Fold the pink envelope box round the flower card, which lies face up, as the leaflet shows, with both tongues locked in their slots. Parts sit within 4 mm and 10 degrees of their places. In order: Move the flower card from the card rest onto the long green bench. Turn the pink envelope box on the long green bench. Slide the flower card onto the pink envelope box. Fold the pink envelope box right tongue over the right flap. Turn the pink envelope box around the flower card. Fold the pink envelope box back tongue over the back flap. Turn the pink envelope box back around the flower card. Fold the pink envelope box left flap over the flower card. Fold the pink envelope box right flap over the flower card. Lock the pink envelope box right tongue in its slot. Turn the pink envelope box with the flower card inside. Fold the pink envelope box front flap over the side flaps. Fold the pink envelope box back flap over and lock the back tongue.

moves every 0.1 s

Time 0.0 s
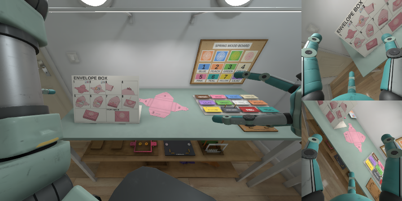C536 R556541303455548575583493555142t500418647i571541647m429541647e635556243 L387543337514551585594519473142t500582647i571459647m429459647e437485309 E525535

R500499499 L500499499
R500497499 L500497499
R500492499e500494500 L500492499e502494502
R500485498e500487500 L500485498e501487502
R500477498e500480500 L500477498e501479502
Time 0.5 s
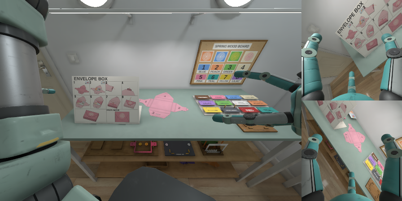C536 R556540303455548575583493555142t500418647i571541647m429541647e635556243 L387543337514551585594519473142t500582647i571459647m429459647e437485309 E525535

R500472498e500475501 L500472498e502476501
R500469499e499472501 L500468499e504475500
R500471499e500474501 L500471499e503476501
R500474499e500476501 L500474499e502477502
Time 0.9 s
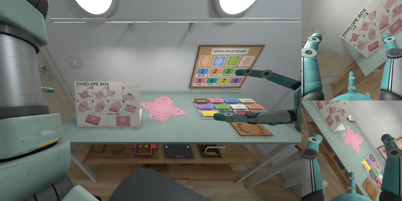C536 R556539303455548575583493555142t500418647i571541647m429541647e635555244 L387541337515551585594519473142t500582647i571459647m429459647e438484309 E525535

R500476499e500478500 L500475499e501477502
R499476499e500478500 L500476499e501477502
R500476498e500478500 L500476498e501477502
R500474498e500477500 L500475498e501477502
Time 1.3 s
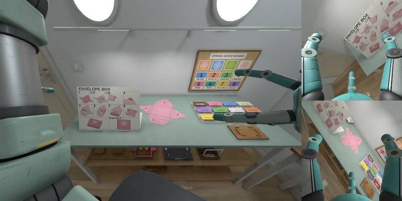C536 R556539303455548575583493555142t500418647i571541647m429541647e635555244 L387542337514551585594519473142t500582647i571459647m429459647e438484309 E525535

R500474498e500477500 L500474498e501477502
R500474499e500476500 L500474499e502477502
R500476499e500478500 L500475499e501477502
R500477499e500479499 L500477499e500478503
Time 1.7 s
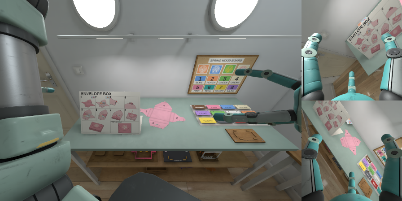C536 R556539303455548575583493555142t500418647i571541647m429541647e635555244 L387541336514551585594519473142t500582647i571459647m429459647e438484309 E525535

R500481499e501482498 L500481499e498479504
R500487499 L500487499e499485504
Le500494503
hold
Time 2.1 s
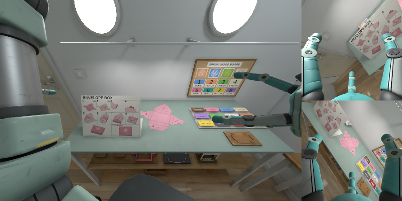C536 R556541303455548575583493555142t500418647i571541647m429541647e635556243 L387544337515550585594519473142t500582647i571459647m429459647e437485309 E525535

R500499498
hold
L500498498
hold
hold
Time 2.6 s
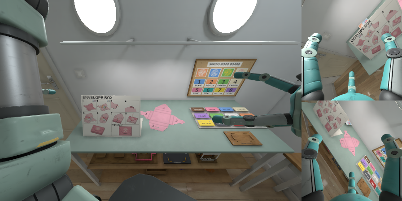C536 R556541303455548575583493555142t500418647i571541647m429541647e635556243 L387543336514551585594519473142t500582647i571459647m429459647e437485309 E525535

R501499499499501501500
R503499500498503503500
R506500502496505506500
R509501503494507510500e502503493
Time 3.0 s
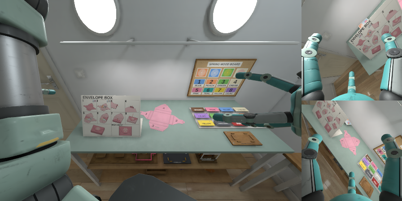C536 R557541303455548576585497552142t500418647i571541647m429541647e635557243 L387543336514551585594519473142t500582647i571459647m429459647e437485309 E525535

R513502503492509513500e504504488
R516502504490512515500e506504486
R519503505489514518500e506504483
R522504506487516521500e506504481
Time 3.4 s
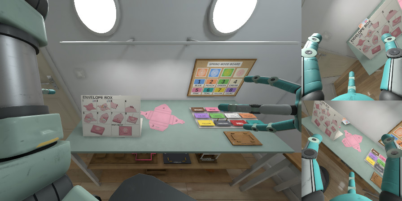C536 R564543306457549576590523536142t500418647i571541647m429541647e637558238 L387543336514551585594519473142t500582647i571459647m429459647e437485309 E525535

R525506506486518524500e506505478
R529507507485521526500e506505477
R532508507484523528500e506503475
R535509506483525530500e506505474
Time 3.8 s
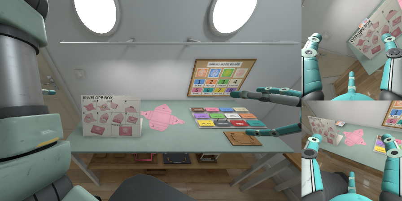C536 R575546309461550577581558503142t500418647i571541647m429541647e640559229 L387543337514551585594519473142t500582647i571459647m429459647e437485309 E525535

R538509505483526532500e505504473
R541510504483528534500e504502471
R544513502483530535500e504503468
R547513500483531536500e503501467
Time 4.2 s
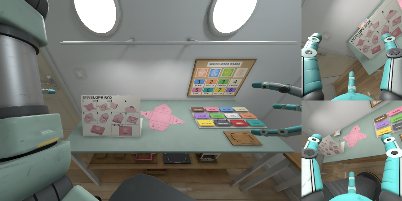C536 R591551311467552579543583464142t500418647i571541647m429541647e641561218 L387543337514551585594519473142t500582647i571459647m429459647e437485309 E525535

R549514498484532537500e502502467
R551514497485533537500e501500467
R552515494486534537500e500500467
R553515491487534537500e498496469 L499498499
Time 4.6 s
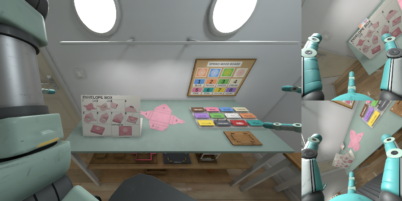C536 R611556310475553581481579442142t500418647i571541647m429541647e642560205 L387543337514551585594519473142t500582647i571459647m429459647e437485309 E525535

R553515488489535536500e498497467
R552514486491535535500e496496470
R551515483492534534500e496496471
R550513481493533533500e495494473
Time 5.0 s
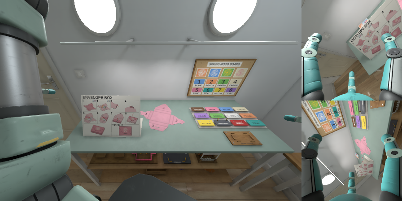C536 R631563305487555583426550455142t500418647i571541647m429541647e640559193 L387543337514551585594519473142t500582647i571459647m429459647e437485309 E525535

R549513479495532532500
R547512478496531530500
R544510477497529527500
R540508476498527524500
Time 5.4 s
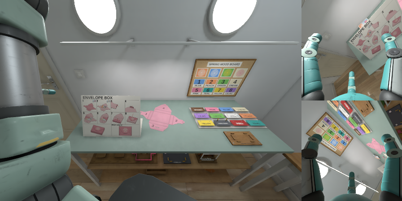C535 R649568297498556583402515488142t500418647i571541647m429541647e638557183 L387543337514551585594519473142t500582647i571459647m429459647e437485310 E525535

R536507476499525522500
R532506477500523520500
R528505479501521517500
R524503481501518514500
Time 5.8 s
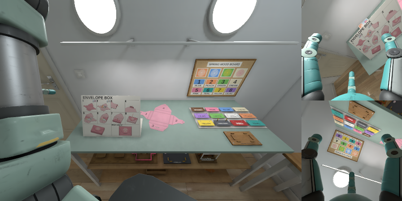C535 R661571289508557582402490517142t500418647i571541647m429541647e636554176 L387543337514551585594519473142t500582647i571459647m429459647e437485310 E525535

R519503484501514511500
R514501488500511508500
R510501491500508506500
R505499494
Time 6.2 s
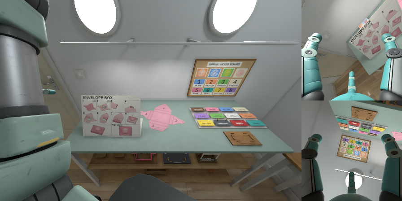C535 R667572284513558581407479530142t500418647i571541647m429541647e634552173 L387543337514551585594519473142t500582647i571459647m429459647e437485310 E525535

hold
hold
R498499499500500500500
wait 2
R499498500
hold
B500500502
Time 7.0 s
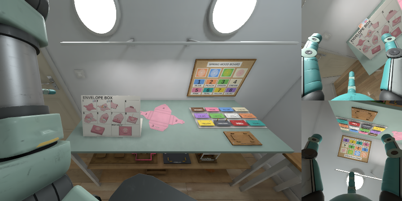C535 R667572284513558581407479530142t500418647i571541647m429541647e634552172 L387543337514551585594519473142t500582647i571459647m429459647e437485310 E525535

B501499506
B502498513
B503498520
B505497526
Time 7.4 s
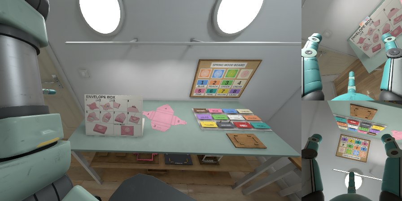C535 R667572284513558581407479530142t500418647i571541647m429541647e634552173 L387543337514551585594519473142t500582647i571459647m429459647e437485310 E525535

B506496532
B507496539
B507495545
B508494550
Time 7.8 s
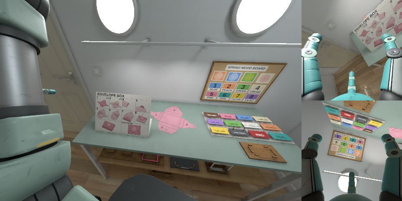C535 R667572284513558581407479530142t500418647i571541647m429541647e634552172 L387543337514551585594519473142t500582647i571459647m429459647e437485310 E525535

B510494555
B511493560
R499499500 B511493565
B512493569
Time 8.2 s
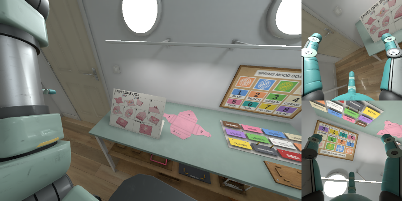C535 R667572284513558581407479530142t500418647i571541647m429541647e634552173 L387543337514551585594519473142t500582647i571459647m429459647e437485310 E525535

B513492573
B513491576
B513491578
B514491581
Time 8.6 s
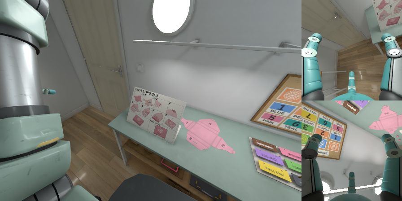C535 R667572284513558581407479530142t500418647i571541647m429541647e634552172 L387543337514551585594519473142t500582647i571459647m429459647e437485310 E525535

B515491583
B515491584
B515491585
B515491585
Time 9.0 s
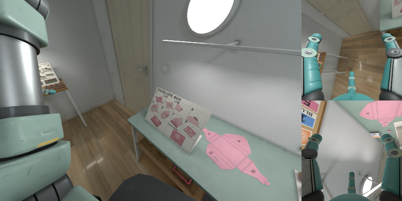C535 R667572284513558581407479530142t500418647i571541647m429541647e634552172 L387543337514551585594519473142t500582647i571459647m429459647e437485310 E525535

B515491585
B515491584
B514491583
B514491581
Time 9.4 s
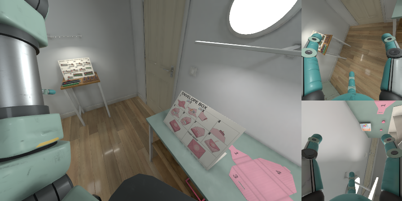C535 R667572284513558581407479530142t500418647i571541647m429541647e634552172 L387543337515551585594519473142t500582647i571459647m429459647e437485310 E525535

B514492579
B513492576
B512492572
B512492569
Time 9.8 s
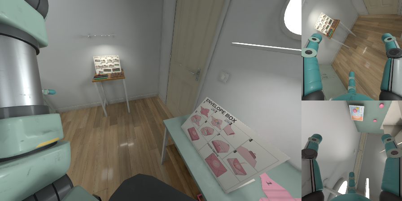C536 R667572284513558581407479530142t500418647i571541647m429541647e634552172 L387543337515551585594519473142t500582647i571459647m429459647e437485309 E525535

B512493565
B511493560
B509494555
B508495550
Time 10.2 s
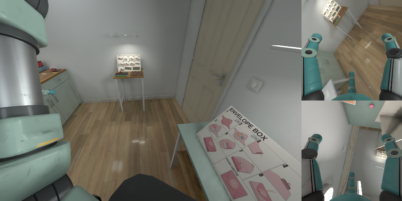C536 R667572284513558581407479530142t500418647i571541647m429541647e634552172 L387543337514551585594519473142t500582647i571459647m429459647e436485309 E525535

B508495545
B507495539
B505496533
B504497526
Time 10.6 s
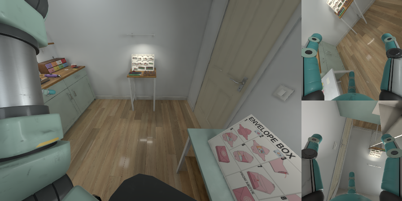C536 R667572284513558581407479530142t500418647i571541647m429541647e634552172 L387543337514551585594519473142t500582647i571459647m429459647e437485309 E525535

B503498520
B502499513
B501499507
hold
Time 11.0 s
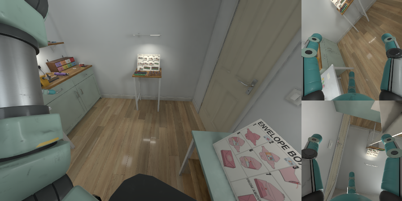C536 R667572284513558581407479530142t500418647i571541647m429541647e634552172 L387543337514551585594519473142t500582647i571459647m429459647e437485309 E525535

hold
hold
E492501
E473503
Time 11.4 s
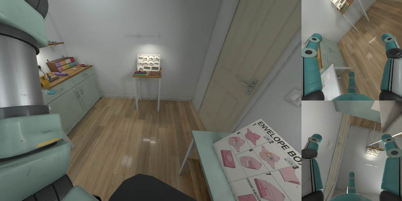C536 R667572285513558581407479530142t500418647i571541647m429541647e634552173 L386543336514551585594519473142t500582647i571459647m429459647e436485309 E525535

E444506
E413509
E384511
E362514
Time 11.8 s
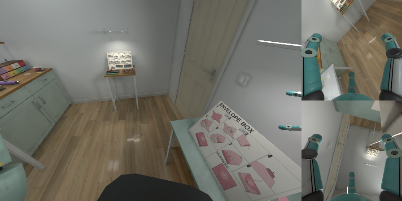C537 R648571325493558581402479506142t500418647i571541647m429541647e644551208 L363543305493551586598519497142t500582647i571459647m429459647e418484291 E510537

E347515
E340516
E343516
E355515
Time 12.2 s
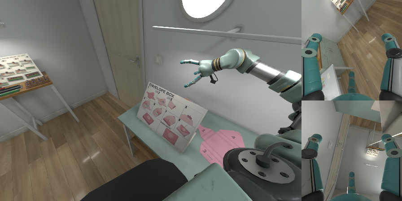C541 R544570400440558555424479439142t500418647i571541647m429541647e619550311 L347541193436551558574519564142t500582647i571459647m429459647e397483221 E468541

E375513
E402510
E435506
hold
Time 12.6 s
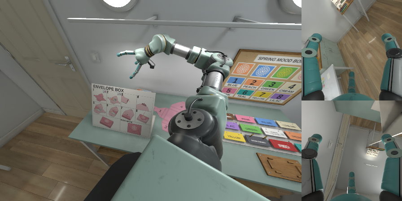C544 R466569403422558524458479412142t500418647i571541647m429541647e572549355 L377540132418551526539519590142t500582647i571459647m429459647e410482178 E443544

hold
hold
hold
hold
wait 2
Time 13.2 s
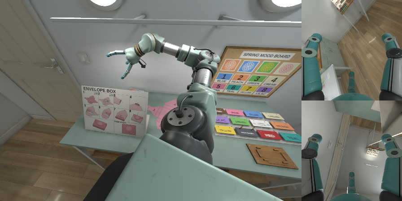C544 R452568400420558518465479409142t500418647i571541647m429541647e562549361 L385540122416551519532519593142t500582647i571459647m429459647e414482171 E438544

R511511509498503497500t500505500i496498500m504498500
R522523520495506495500
R529533527493508493500t500504500i496498500m504498500
R529534527493508493500t500503500i497498500m503498500
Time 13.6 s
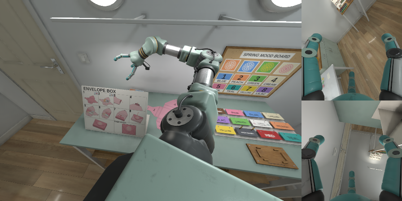C544 R458576406424563519458476412138t500423647i567539647m433539647e564548360 L385540122416551519532519593142t500582647i571459647m429459647e414482171 E438544

R525537525493507493500t500502501i497498501m503498501
R522538523494507493500t500511502i485491503m515491503
R518541520494507493500t500501501i497498501m503498501
R515542517495507494500t500509502i487493502m513493502
